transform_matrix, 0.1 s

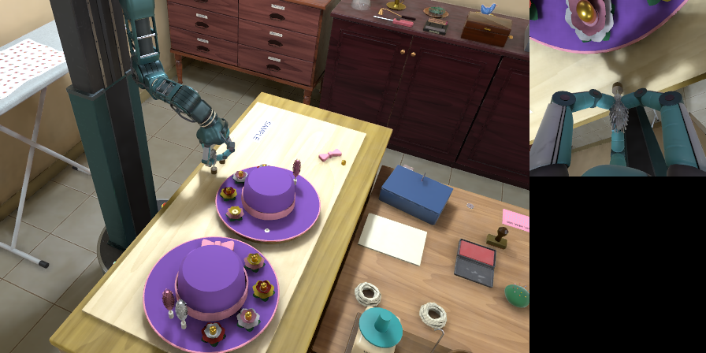R 366 -88 59, 0 0 -100, -82 -57 0, 11, tips 0 -13 135, 12 7 136, -13 7 136. Base. Camera 931 -1026 1001, -28 68 -68, 90 42 5
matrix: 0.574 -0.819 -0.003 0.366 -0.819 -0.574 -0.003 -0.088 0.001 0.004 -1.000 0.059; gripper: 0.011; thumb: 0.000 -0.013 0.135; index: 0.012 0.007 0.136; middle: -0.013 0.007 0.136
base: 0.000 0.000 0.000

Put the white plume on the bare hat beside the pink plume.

matrix: 0.578 -0.816 -0.002 0.368 -0.816 -0.578 -0.003 -0.088 0.001 0.004 -1.000 0.077; gripper: 0.000; thumb: 0.000 -0.006 0.130; index: -0.001 0.000 0.127; middle: 0.001 0.000 0.127
